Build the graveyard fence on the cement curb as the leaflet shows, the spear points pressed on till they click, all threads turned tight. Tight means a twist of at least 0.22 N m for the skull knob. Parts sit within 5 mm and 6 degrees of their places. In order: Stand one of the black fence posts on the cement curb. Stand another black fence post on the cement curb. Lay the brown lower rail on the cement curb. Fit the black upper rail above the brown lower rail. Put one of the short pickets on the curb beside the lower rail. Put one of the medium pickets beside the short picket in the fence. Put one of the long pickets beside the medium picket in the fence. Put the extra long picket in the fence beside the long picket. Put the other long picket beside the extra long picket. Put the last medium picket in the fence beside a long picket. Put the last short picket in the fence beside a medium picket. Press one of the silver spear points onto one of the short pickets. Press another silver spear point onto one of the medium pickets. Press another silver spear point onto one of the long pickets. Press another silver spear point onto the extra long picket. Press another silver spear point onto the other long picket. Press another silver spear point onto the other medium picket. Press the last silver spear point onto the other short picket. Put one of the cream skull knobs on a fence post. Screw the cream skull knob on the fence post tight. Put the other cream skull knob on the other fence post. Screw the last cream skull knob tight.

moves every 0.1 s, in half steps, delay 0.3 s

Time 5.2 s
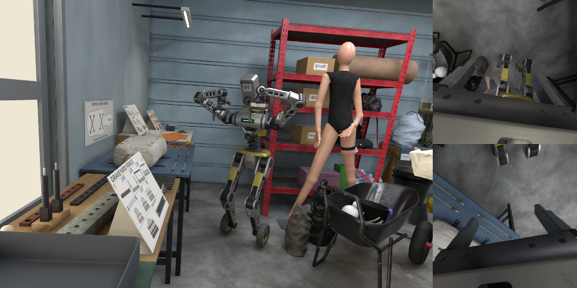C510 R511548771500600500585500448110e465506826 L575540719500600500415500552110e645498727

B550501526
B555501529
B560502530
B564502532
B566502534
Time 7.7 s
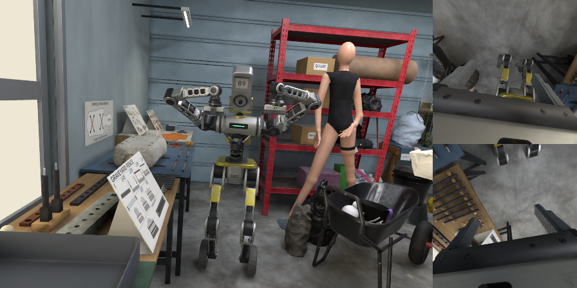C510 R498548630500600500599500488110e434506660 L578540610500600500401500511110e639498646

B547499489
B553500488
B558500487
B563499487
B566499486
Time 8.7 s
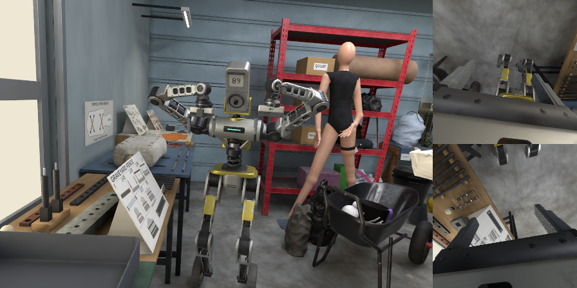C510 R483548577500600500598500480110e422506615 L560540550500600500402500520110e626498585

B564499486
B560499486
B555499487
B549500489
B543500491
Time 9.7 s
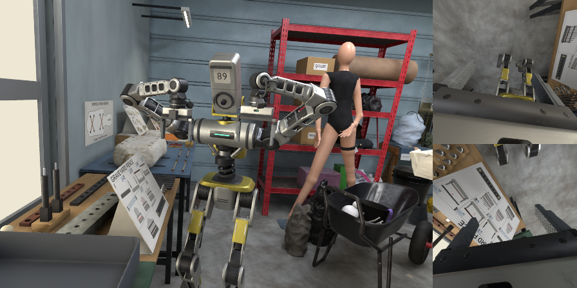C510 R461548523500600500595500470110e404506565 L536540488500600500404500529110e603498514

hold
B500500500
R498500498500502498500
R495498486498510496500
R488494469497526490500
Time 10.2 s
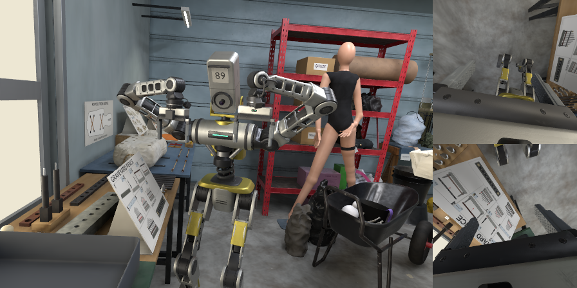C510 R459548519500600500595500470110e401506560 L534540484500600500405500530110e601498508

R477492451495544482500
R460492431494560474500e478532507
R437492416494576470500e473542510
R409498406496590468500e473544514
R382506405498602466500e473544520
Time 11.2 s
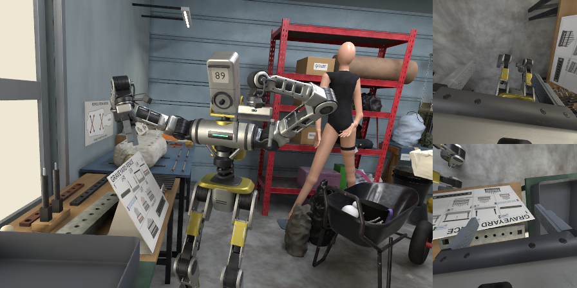C510 R424549486529592475501473404110e392520565 L534540484500600500405500530110e601498507

R301576536509606479500
R322572555509594483500
R350564563509578489500
R382552561506562492500
R419538549504544494500
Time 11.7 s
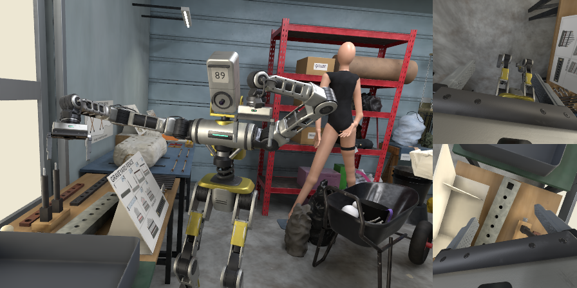C510 R369568486515589457412493454110e387532574 L534540484500600500405500530110e601498507

R456522531502526498500
R483506511
hold
hold
hold
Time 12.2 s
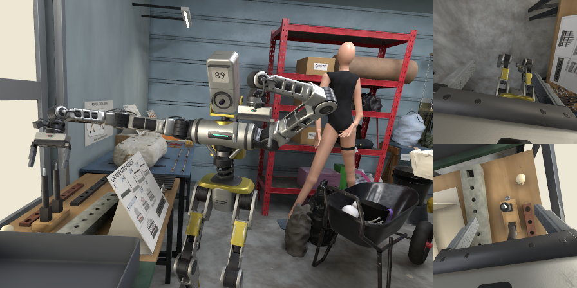C510 R345578499502590457400501496110e385537580 L534540484500600500405500530110e601498507

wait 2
R500500500500500500460
R500500500500500500460
R500500500500500500460
R500500500500500500476
hold
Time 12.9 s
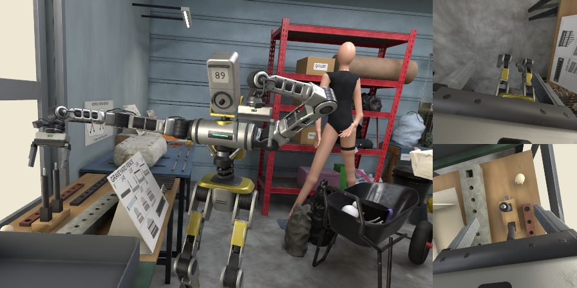C510 R345578498502590457400500496093e385537580 L534540484500600500405500530110e601498507

hold
R502514494
R503536484
R503550480502502500500
R501548480
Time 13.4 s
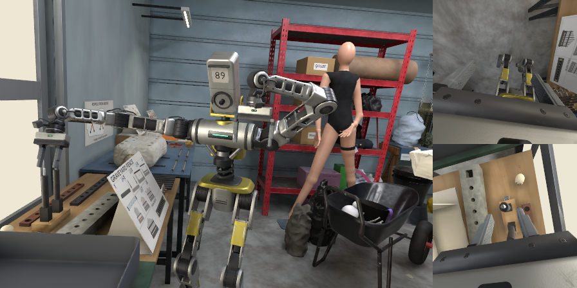C510 R345578498502590457400500496046e385537580 L534540484500600500405500530110e601498507

R499540480
R499534484
R501530486
R501526488
R500518492
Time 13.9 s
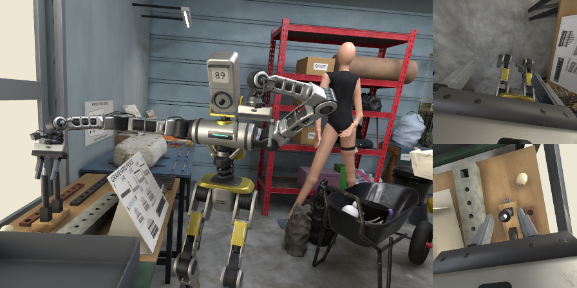C510 R345589493501591458400500497046e386540576 L534540484500600500405500530110e601498507

hold
hold
hold
hold
R500500500500500500460
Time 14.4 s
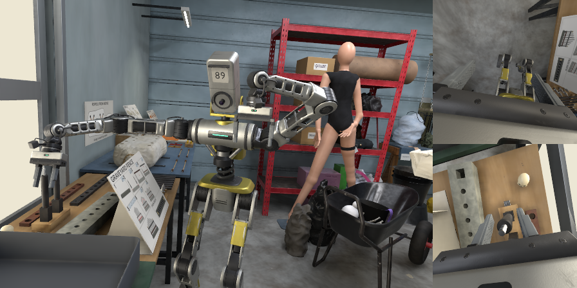C510 R345595491501591458400500497046e386542573 L534540484500600500405500530110e601498507

R500500500500500500460
R500500500500500500460
hold
R500496500
R500476500
R500450498
R502430496
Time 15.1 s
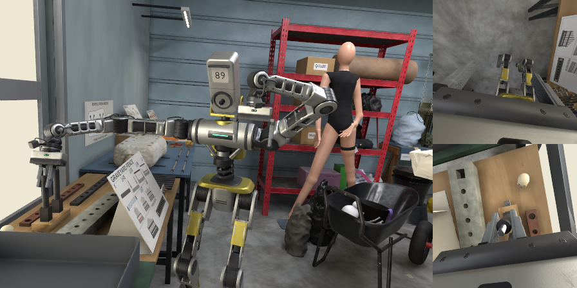C510 R345595491501591458400500497021e386542573 L534540484500600500405500530110e601498507

R507418490
R524422469500502500500
R543432447500504500500
R556450431500504500500
R561466424500504500500
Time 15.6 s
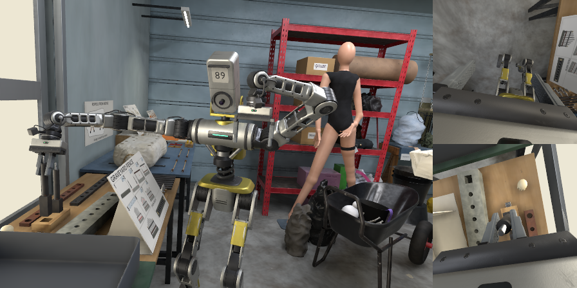C510 R346581490501591458400500497021e387537572 L534540484500600500405500530110e601498507

R563480420500504500500
R565486418498504500500
R565496418498506500500
R565506420
R561520424500504500500
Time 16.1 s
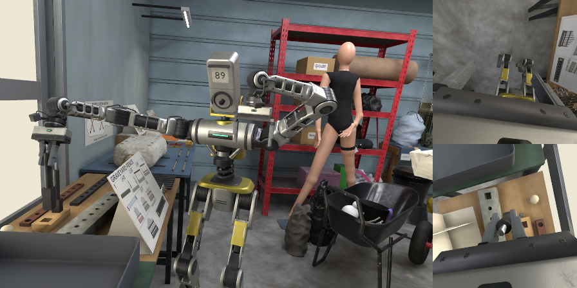C510 R361569471500591458400500500021e392531558 L534540484500600500405500530110e601498507

R552532435500504500500
R535542456
R517548477500502500500
R504546492
R500538498
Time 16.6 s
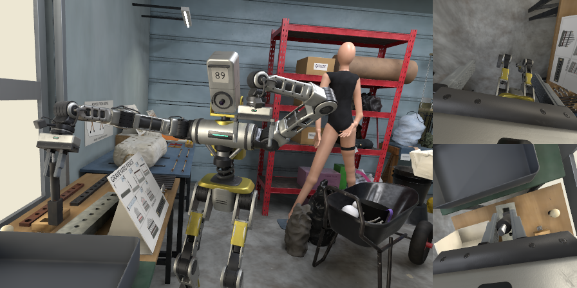C510 R378572451498591458400500505021e402532541 L534540484500600500405500530110e601498507

R500522502
hold
hold
hold
R502502500
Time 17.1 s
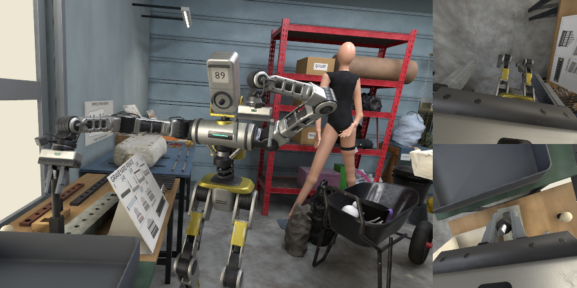C510 R380583447498591458400500506021e403537539 L534540484500600500405500530110e601498507

R502506500500498502500
R502508500e500494502
R500510500
R500508500
R500510500
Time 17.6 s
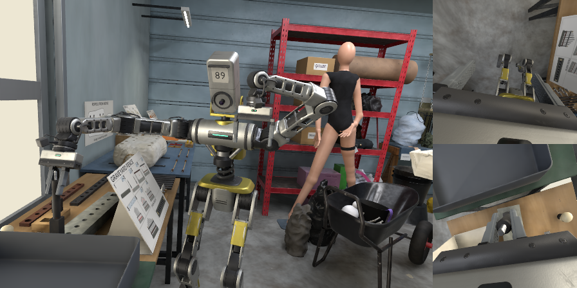C510 R381584448498591458400500505021e402537540 L534540484500600500405500530110e601498507

R500510500
R500512500
R500512500
R500510500
R500510500
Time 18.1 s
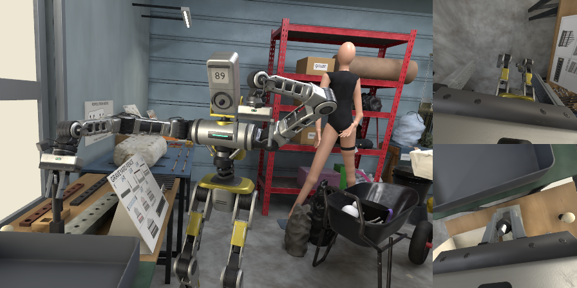C510 R381587448498591458400500505021e402537540 L534540484500600500405500530110e601499507

R500510500
R500510500
R500510500
R500508500
hold
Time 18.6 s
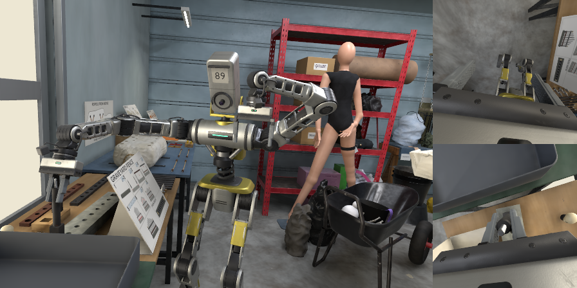C510 R381590447498591458400500505021e402539540 L534540484500600500405500530110e601499507

hold
R500502500500500500525
hold
hold
hold
R502496502
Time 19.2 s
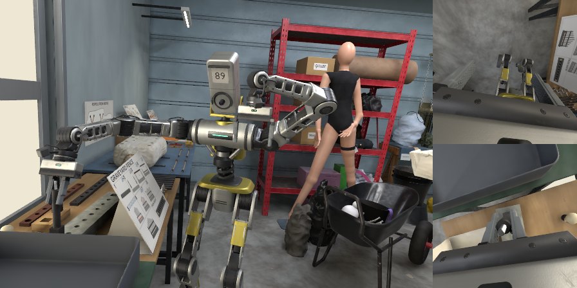C510 R381591447498591458400499505026e402539540 L534540484500600500405500530110e601499507

R501478512
R501454522
R498436534
R495430544
R484432561500498500500
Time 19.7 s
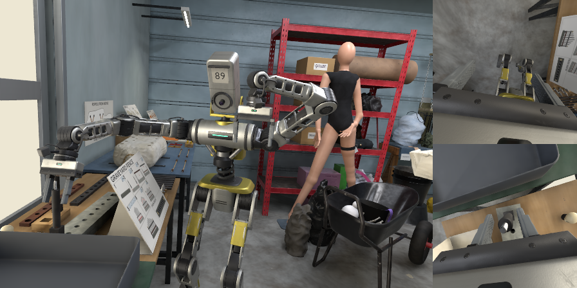C510 R381590448498591458400499505046e401538541 L534540484500600500405500530110e601499507

R475440577
R465452588500498500500
R458464592502496498500
R456472594502496498500
R454478593500496500500
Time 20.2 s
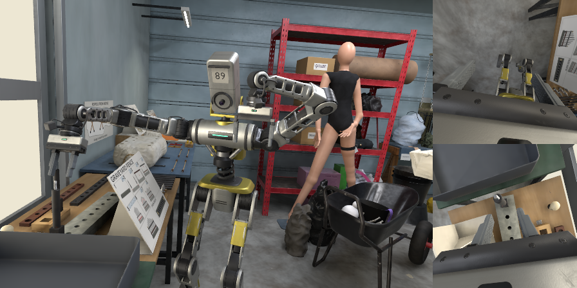C510 R377572463497591458400499504046e393531557 L534540484500600500405500530110e601499507

R450484593500496500500
R450490593
R450494593502496498500
R448500593
R446506591500498500500
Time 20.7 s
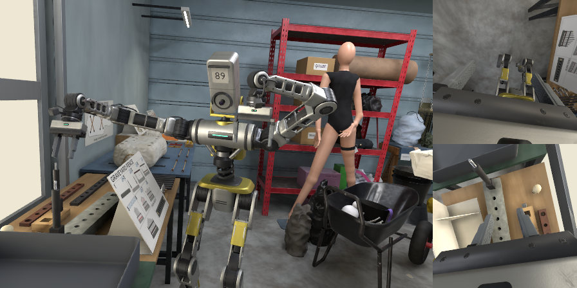C510 R365564489499590457400499501046e386532579 L534540484500600500405500530110e601499507

R447518589500496500500
R449540575
R455560551
R473574512500498500500
R491582477
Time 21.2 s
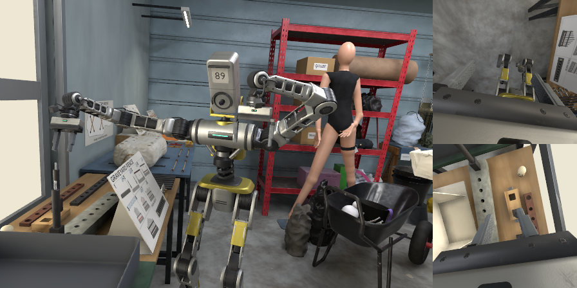C510 R350565514501591457400500497046e385538596 L534540484500600500405500530110e601499507

R500574466
R502560470
R501548478
R501540482e501496484
R501532486
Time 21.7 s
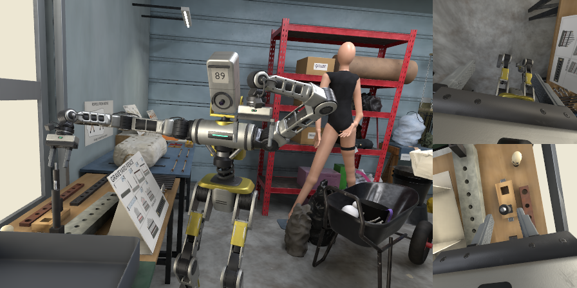C510 R344584516502591458400500496046e385542597 L534540484500600500405500530110e601499507

R501522488
R500514494
hold
hold
R500500500500500500460
